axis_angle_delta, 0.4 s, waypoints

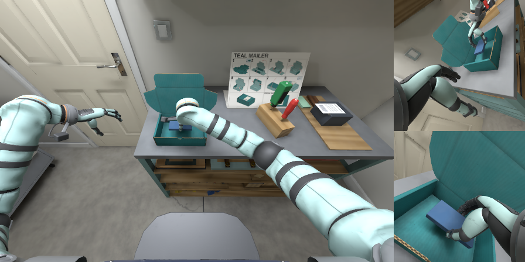R 534 77 79, 0 20 -98, 100 -1 0, 43, tips 12 11 105, 17 67 105, 3 67 105. L 459 345 152, 14 -11 -98, -76 63 -17, 73, tips 13 3 104, 17 -81 105, 3 -82 105. Base. Head 0 46. Camera 118 3 544, 63 0 -78, 0 -100 0

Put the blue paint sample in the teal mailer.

right position: 0.0 0.2 -5.5; rotation: 1.00 -0.04 0.01 0.5; gripper: 2.9; thumb: 0.4 3.7 -1.2; index: 0.0 -2.5 -0.6; middle: 0.0 -1.5 -0.4
left position: 0.0 0.0 0.0; rotation: 0.98 0.03 -0.18 0.1; gripper: 7.3; thumb: 0.0 0.0 0.0; index: 0.0 0.0 0.0; middle: 0.0 -0.1 0.0
base: 0.0 0.0 0.0
head: 0.1 0.0
